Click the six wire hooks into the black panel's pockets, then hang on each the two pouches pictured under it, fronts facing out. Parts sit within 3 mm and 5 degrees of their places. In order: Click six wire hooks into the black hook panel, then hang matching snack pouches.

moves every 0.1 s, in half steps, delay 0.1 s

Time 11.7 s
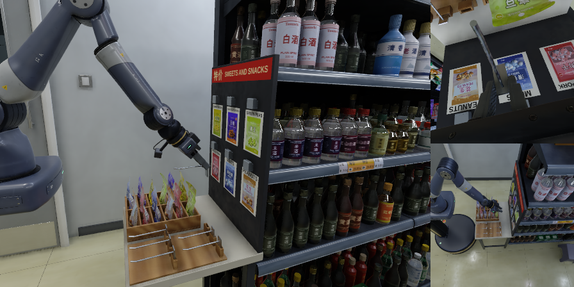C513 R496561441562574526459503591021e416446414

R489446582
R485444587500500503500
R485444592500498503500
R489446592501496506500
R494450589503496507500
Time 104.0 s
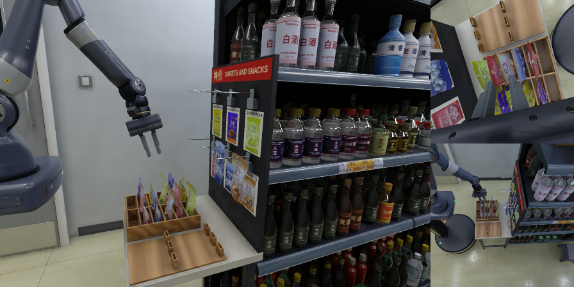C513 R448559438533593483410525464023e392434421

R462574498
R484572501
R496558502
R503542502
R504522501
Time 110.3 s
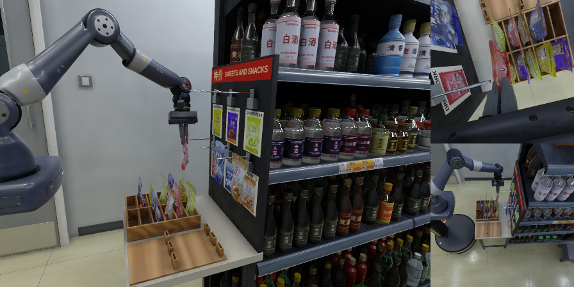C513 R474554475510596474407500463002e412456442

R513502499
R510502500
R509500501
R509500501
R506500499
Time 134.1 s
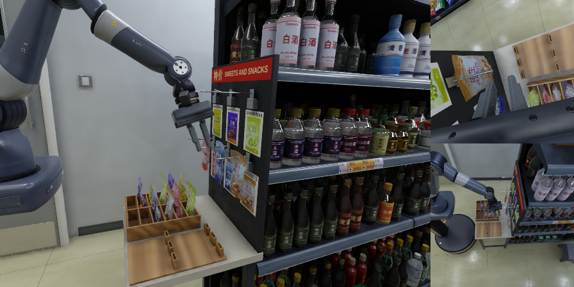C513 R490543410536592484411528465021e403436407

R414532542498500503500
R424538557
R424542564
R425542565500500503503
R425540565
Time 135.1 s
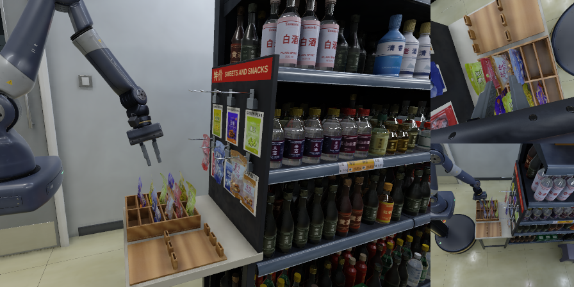C513 R451565438532593483410524464024e398438424

R500558514
R505540506
R504520501
R501506498500500500500
hold
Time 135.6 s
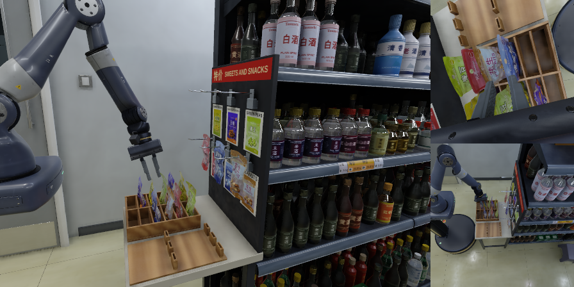C513 R451579442532593483410524464024e406446433

hold
R497510493495500514500
R496524488489500526500
R498534486491500528500
R496542485492500521500
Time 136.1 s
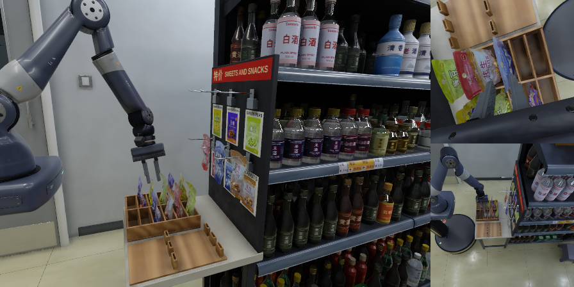C513 R450582440520595477408511463024e409448433

R499546484495500514500
R500548483
R500542486
R499532487500500500500
R499516492
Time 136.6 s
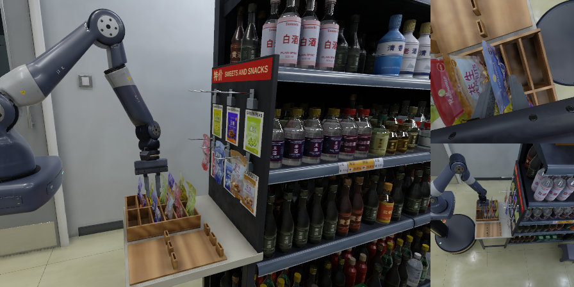C513 R450595436511596474407501463024e420459436

R498504496
hold
R498500499500500500476
hold
hold
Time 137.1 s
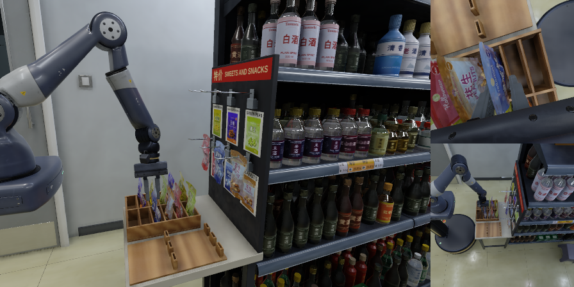C513 R450596436511596474407501463019e420460437

hold
hold
hold
hold
hold
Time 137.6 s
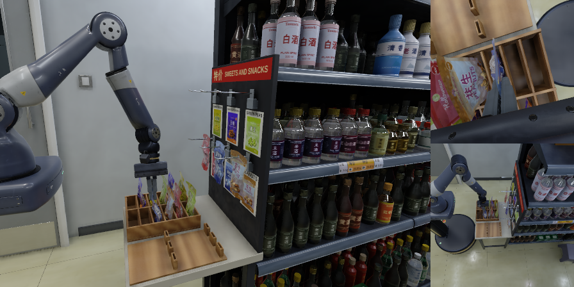C513 R450596436511596474407501463002e420460437

R501476498
R500452500
R498430499
R498416499
R498408499
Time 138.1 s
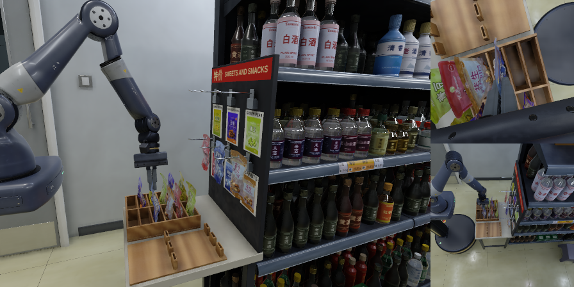C513 R450582436512596475407501463002e412450431

R498410499
R498408499
R501410498
R506418499
R516430499
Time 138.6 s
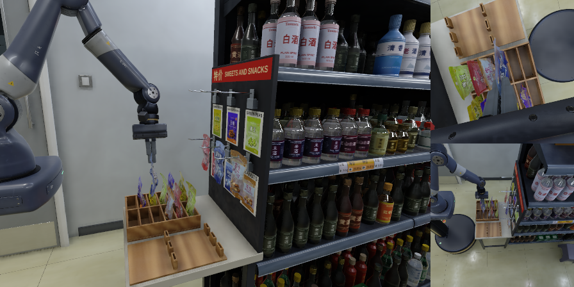C513 R451558436512596474407501463002e398437422

R539450500501500496500
R562474499502500494500
R578492501502500494500
R587500502503500492500
R581502506
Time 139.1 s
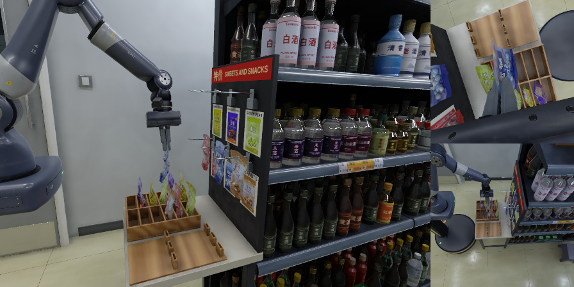C513 R468551437515596476407506463002e403439421

R572504509501500498500
R560506512498500503500
R552506512497500508500
R541506511497500508500
R530504509498500506500
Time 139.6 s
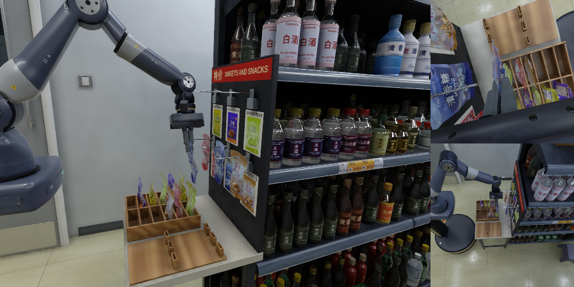C513 R484553441511596474407501463002e415449425

R515500506
hold
hold
hold
hold
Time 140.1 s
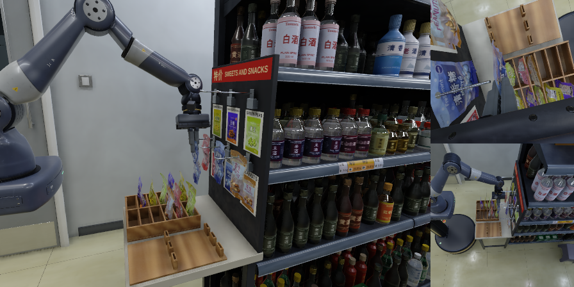C513 R486553442510596474407500463002e417451426

hold
hold
hold
R506498499
R513498499500498500500
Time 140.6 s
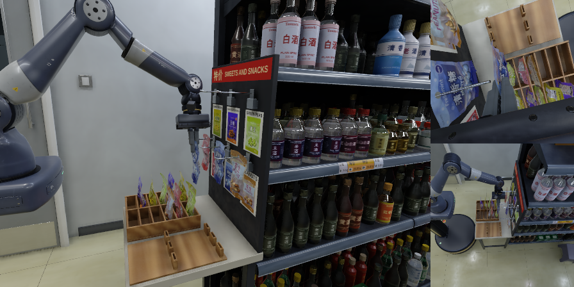C513 R487553442510596474407500463002e417451426

R512500501
R509502501
R509502501
R509502501
R504500501
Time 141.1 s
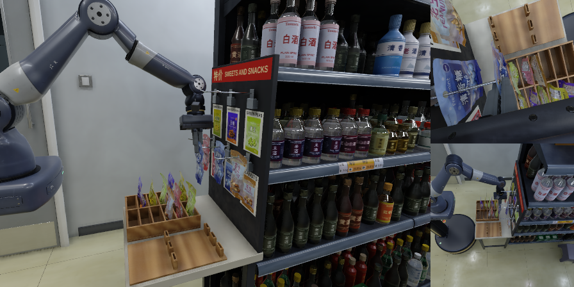C513 R490554443510596474407500463002e419453427

hold
R498498499
hold
hold
hold
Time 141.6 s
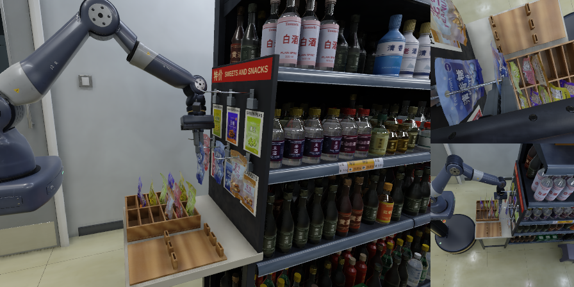C513 R491554443510596474407500463002e419454427

hold
R517500504500494497500
R536502511501488496500
R541502514502484497500
R534500511503484495500
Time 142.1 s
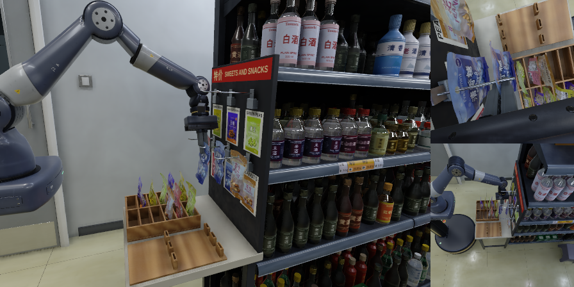C513 R497555445514596475410501456002e422457428

R518498505501490496500
hold
hold
R498498499
R498498499500500500516
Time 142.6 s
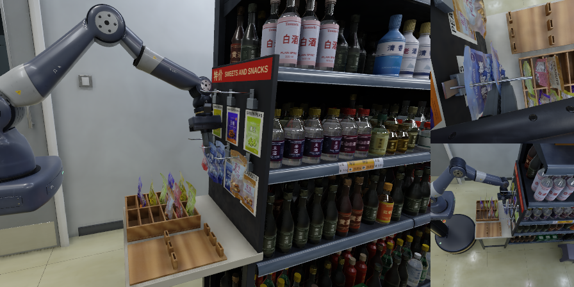C513 R499555446516596476412503452002e423458428

hold
hold
hold
hold
R497492500502500497500
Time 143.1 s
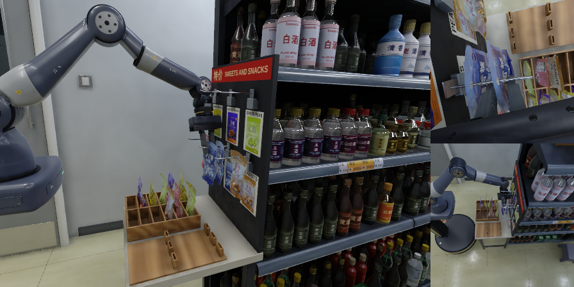C513 R499555446516596476412503452018e423458428

R496480502505500493500
R495464507507500490500
R496454509509500484500
R494454508509500484500
R494458508508498486500
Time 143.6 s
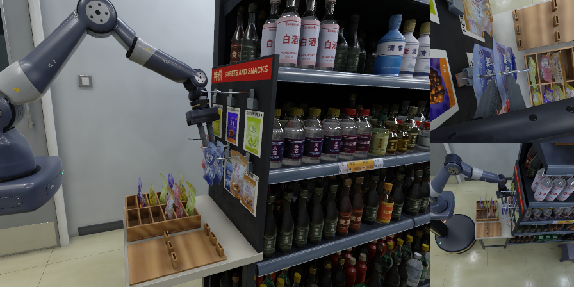C513 R498546448527595483413516453018e416450426

R497472505505500489500
R497486500
R498496499500500500500
hold
hold
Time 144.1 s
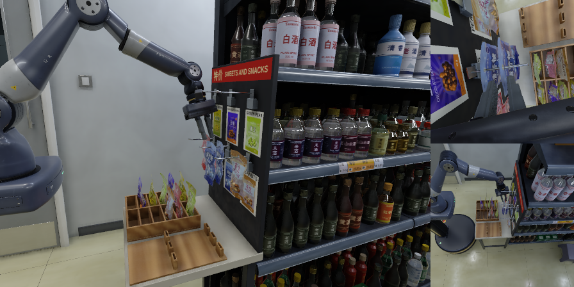C513 R498542449531594485414520453018e413448425

R472500488501504498500
R444500475502508497500
R421496469503510492500
R408502467503512492500
R403520474503512495500
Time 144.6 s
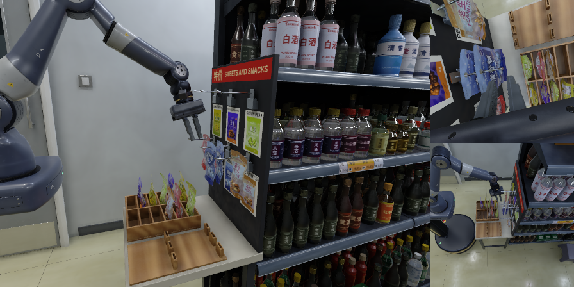C513 R483543443534593484412525459018e402439420

R408538482501510498500
R417558496499506502500
R431572508499502504500
R446584511
R460588511499500504500
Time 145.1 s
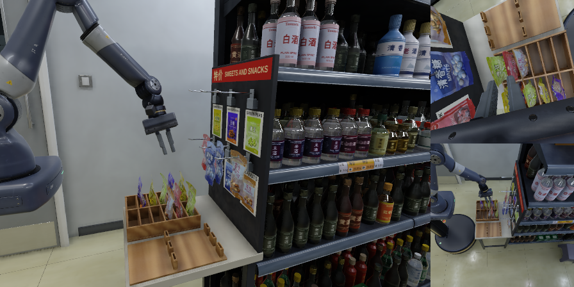C513 R463557442533593483410525464018e398437422

R478584511
R493578507
R502558504
R505540503
R502520501
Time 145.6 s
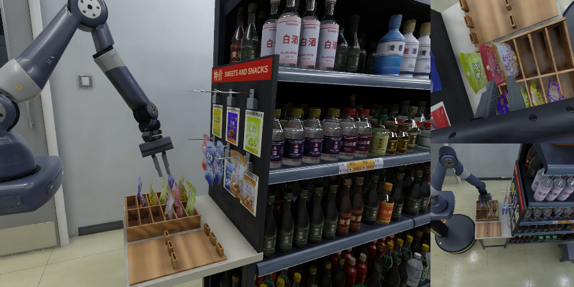C513 R460578445531593482410523464018e409448433

hold
R500498497
hold
hold
hold
R508512499496500509500
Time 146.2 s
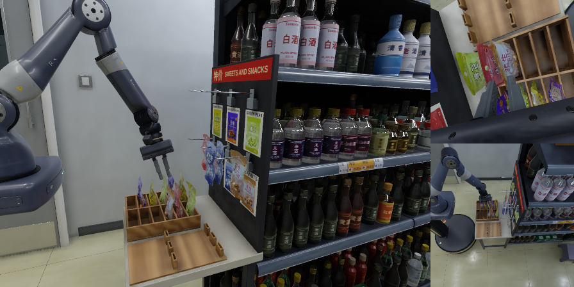C513 R460579445531593483410523464018e410449433

R515528496492500519500
R513540492492500519500
R508544489495500514500
R505546486
R503544485499500502500
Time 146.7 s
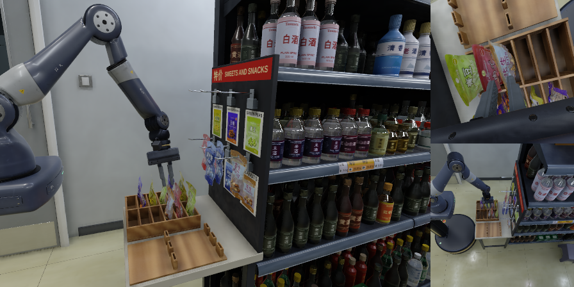C513 R463587444519595477408510463018e417457435

R502538487
R501528491
R499514494
R500504497
hold
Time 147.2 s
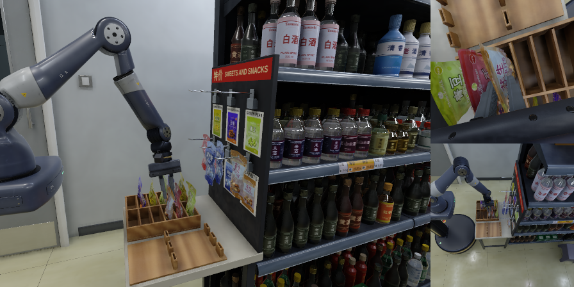C513 R464596441519595477408509463018e423463437

R498498499500500500482
hold
hold
hold
hold
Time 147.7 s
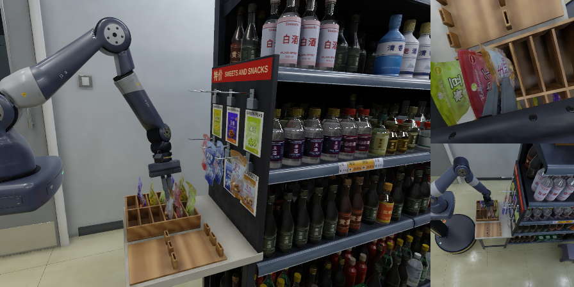C513 R464596441519595477408509463002e423463437

hold
hold
hold
R500474497
R498448499
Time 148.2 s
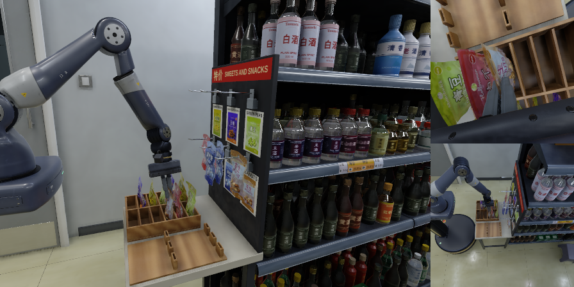C513 R463596441518595477408509463002e422462436

R498426499
R498412499
R498404499
R498402499
R498406499
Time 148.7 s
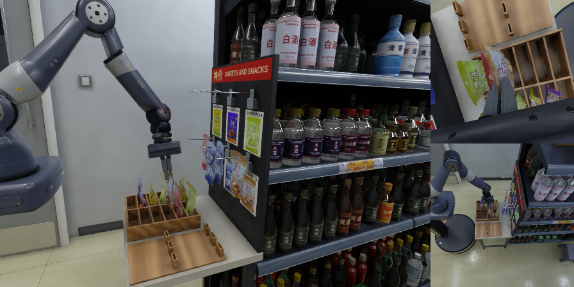C513 R464573441519595477408509463002e410447429

R500408497
R505420489
R516436474
R529462452
R543482432
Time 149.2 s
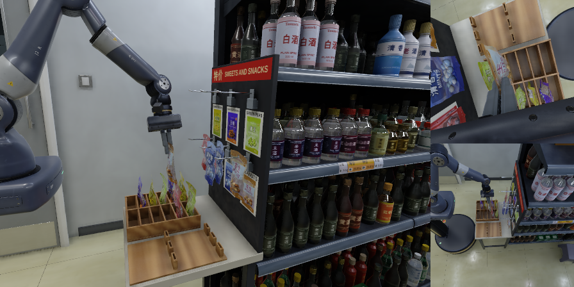C513 R466552438519595477408509463002e401438420

R549494422
R552498419
R552500419
R553500420
R555500429
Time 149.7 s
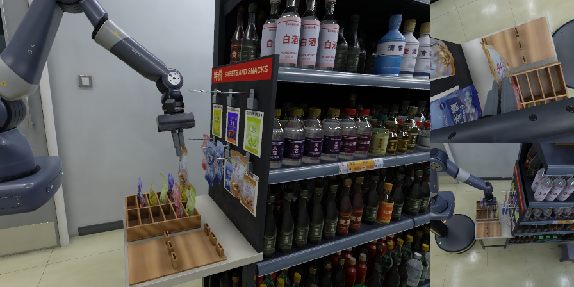C513 R479551419518596477408509463002e407440413

R559502444499500502500
R559504471498500506500
R556506493496500509500
R544506507494500508500
R532506510497500505500
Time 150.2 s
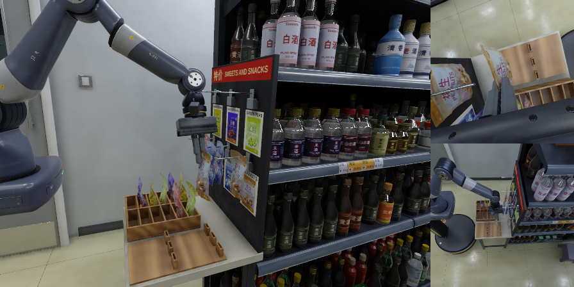C513 R496552408513596475407503463002e421450410

R515502506498500503500
R504498501
hold
hold
hold
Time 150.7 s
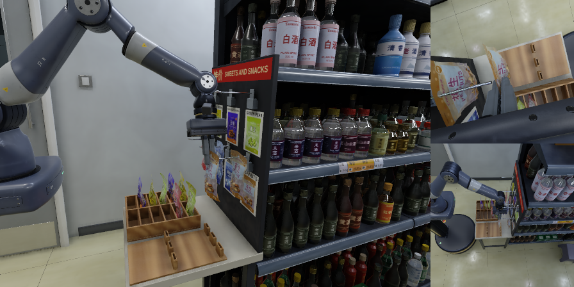C513 R500553409511596473407500463002e423452411

hold
hold
hold
hold
hold
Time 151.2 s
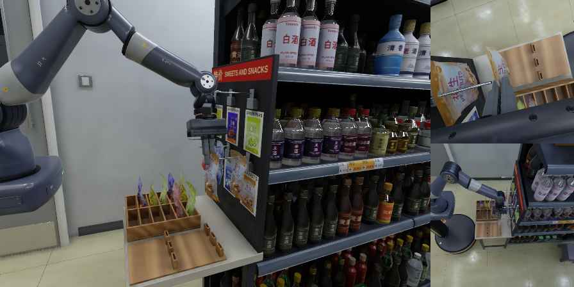C513 R500553409511596473407500463002e423452411

hold
hold
hold
hold
hold
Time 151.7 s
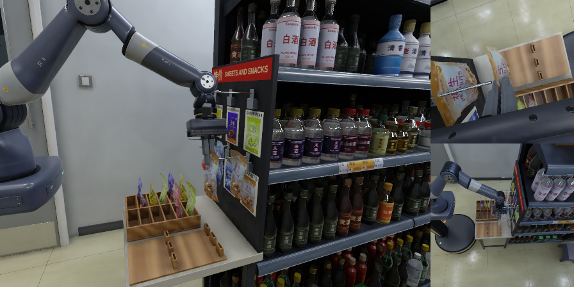C513 R500553409511596473407500463002e423452411

hold
hold
hold
hold
hold
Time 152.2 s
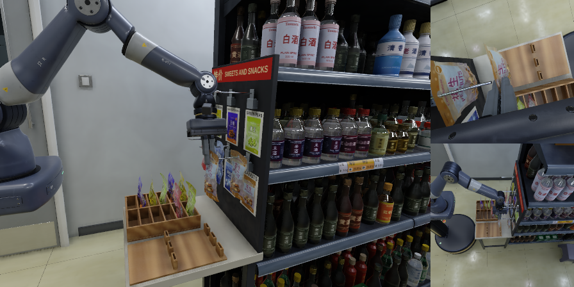C513 R500553409511596473407500463002e423452411

hold
hold
hold
hold
hold
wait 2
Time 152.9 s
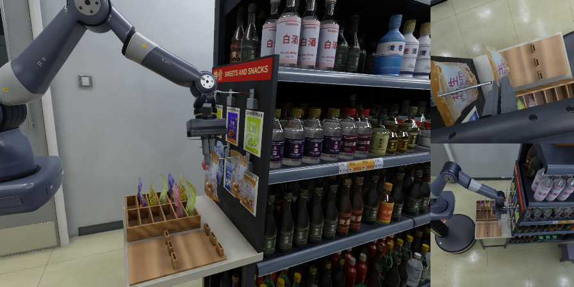C513 R500553409511596473407500463002e423452411

hold
hold
hold
hold
hold
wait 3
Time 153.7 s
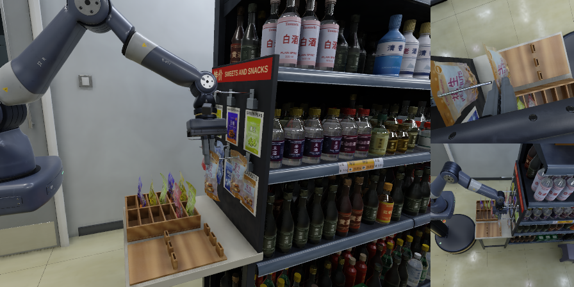C513 R500553409511596473407500463002e423452411

hold
hold
hold
hold
hold
hold
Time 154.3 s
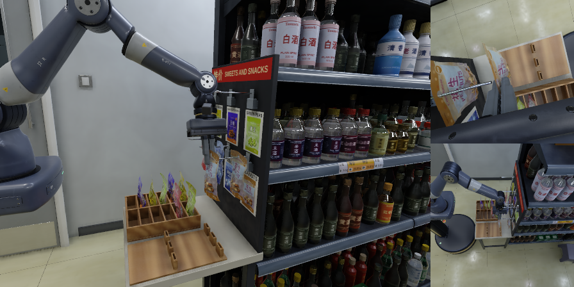C513 R500553409511596473407500463002e423452411

hold
R503498500503502500500
R508498499
R510500500
R510500502
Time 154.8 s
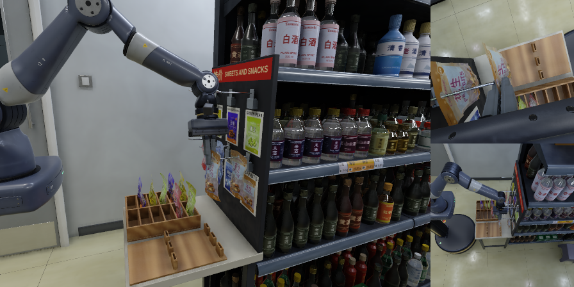C513 R501553409511596474407500463002e424452411

R509500504
R508502503
hold
hold
hold
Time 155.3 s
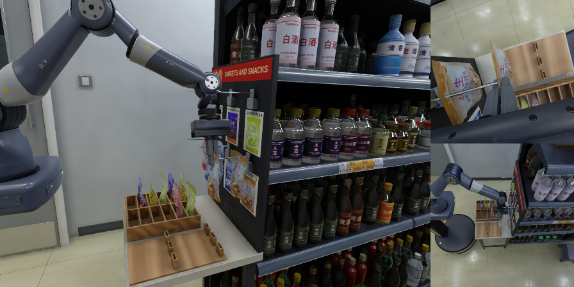C513 R503554410510596474407500464002e425454411

hold
hold
hold
R503500502
hold
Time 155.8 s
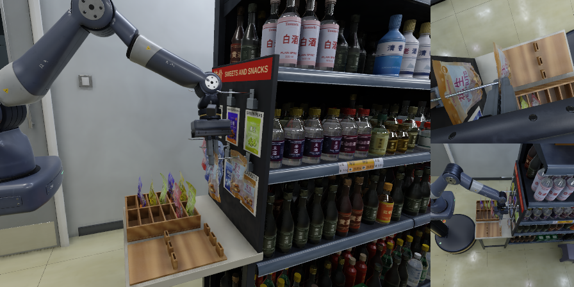C513 R503554410510596474407500464002e426454411

hold
hold
hold
hold
hold
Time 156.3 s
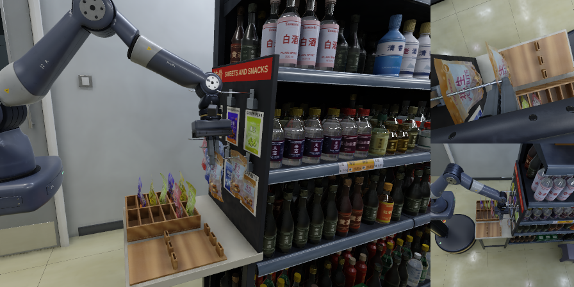C513 R503554410511596474407501463002e426455411

hold
hold
hold
hold
hold
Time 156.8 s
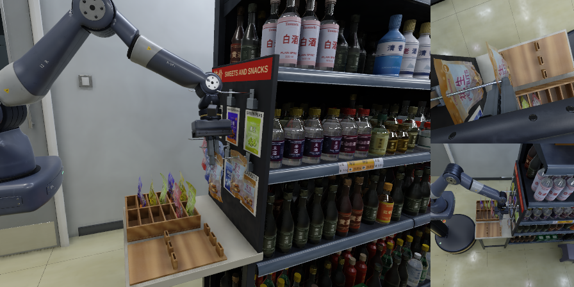C513 R503554410511596474407501464002e426454411

hold
hold
hold
hold
hold
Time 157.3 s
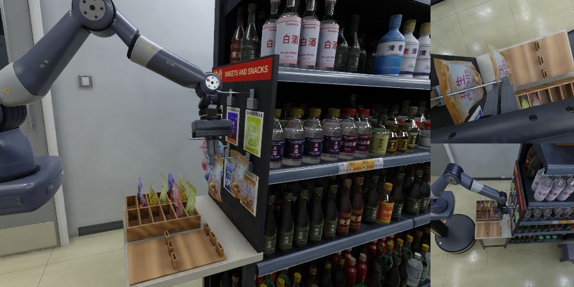C513 R503554410511596474407501463002e426454411

hold
R517500507501502498500
R536502515501504498500
R542502517501506496500
R537500514502506494500
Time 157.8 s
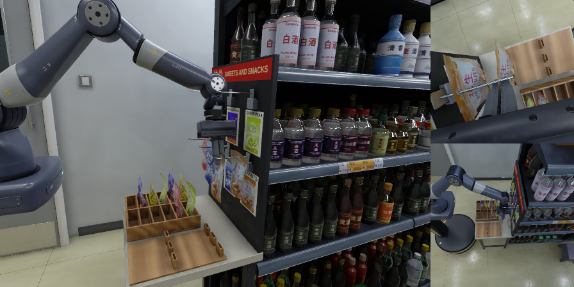C513 R509554413511596475406502466002e429459413

R520498507501504496500
R504498501
hold
hold
R498498499500500500516
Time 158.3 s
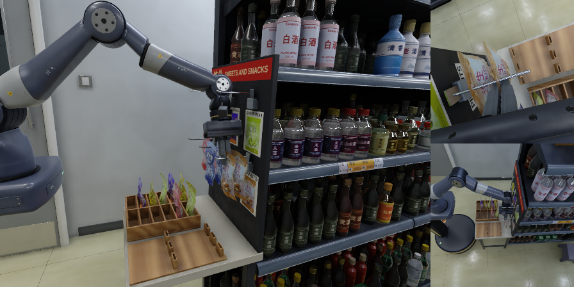C513 R512554414512596475405504468002e431461413

hold
hold
hold
hold
hold
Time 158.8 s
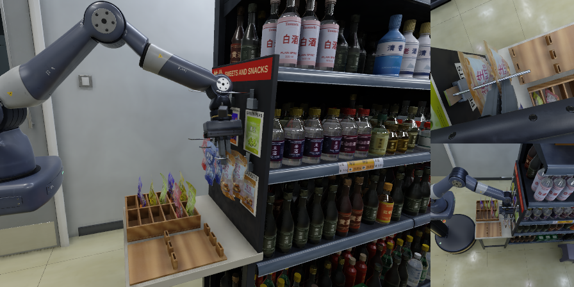C513 R512554414512596475405504468012e431461413

hold
hold
R498496499501500498500
R496486502502500494500
R497474505504500491500
